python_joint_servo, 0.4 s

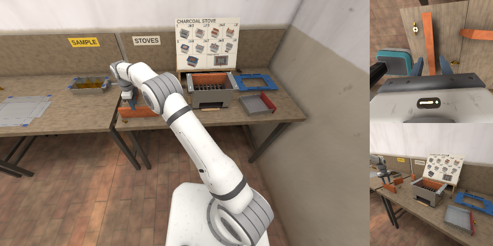R joints -46 56 54 0 70 126, 555 511 101, -1 0 -100, 99 16 -1, 42. Torso joints 469. Base. Camera -1 157 674, 62 6 -78, 10 -100 0
arm.servo_j([-0.800, 0.972, 0.944, 0.006, 1.230, 2.207])
arm.gripper.move(0.042)
torso.move(0.469)
base.move(0.000, 0.000, 0.000)

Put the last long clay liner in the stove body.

arm.servo_j([-0.783, 0.962, 1.018, 0.006, 1.165, 2.190])
